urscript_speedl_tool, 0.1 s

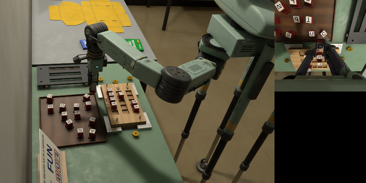R -82 766 944, -1 100 -1, -25 0 97, 20. Base. Camera 879, 9 63 77, 99 -14 0

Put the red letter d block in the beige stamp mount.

speedl(in_tool([-0.150, -0.056, -0.001, -0.02, -0.03, -1.48]), a=5)
rq_move(233)
set_base([0.000, 0.000, 0.00])
